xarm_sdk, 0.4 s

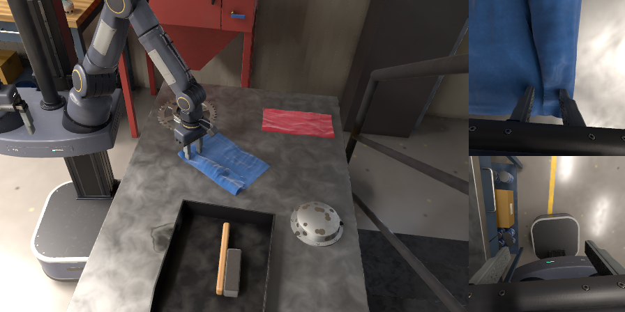R 373 58 245, 0 0 -100, 0 -100 0, 110. L 226 519 17, 0 0 -100, 67 -74 0, 36. Camera 1137 570 903, -71 7 -70, 5 100 4
right.set_servo_cartesian([372.7, 58.5, 244.6, 179.9, 0.1, 0.0])
right.set_gripper_position(850)
left.set_servo_cartesian([225.5, 519.5, 16.7, -179.9, 0.0, 41.8])
left.set_gripper_position(279)

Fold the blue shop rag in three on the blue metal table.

left.set_servo_cartesian([225.4, 519.9, 16.8, -179.9, 0.2, 41.8])
left.set_gripper_position(202)
